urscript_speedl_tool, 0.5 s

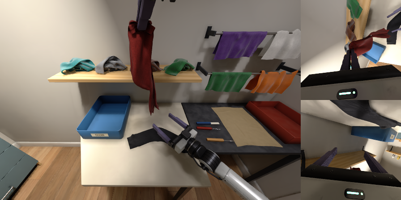R 71 432 369, -63 0 78, -78 1 -63, 112. L -24 0 352, -26 64 72, 22 77 -60, 5. Base. Head 0 38. Camera 576, 0 61 79, 100 0 0

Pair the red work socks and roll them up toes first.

speedl(in_tool([0.000, 0.000, 0.000, 0.00, 0.00, 0.00]), a=5) # right
rq_move(32) # right
speedl(in_tool([0.068, 0.054, 0.008, 0.00, 0.00, 0.00]), a=5) # left
rq_move(250) # left
set_base([0.000, 0.000, 0.000])
set_head([0.00, 0.00])
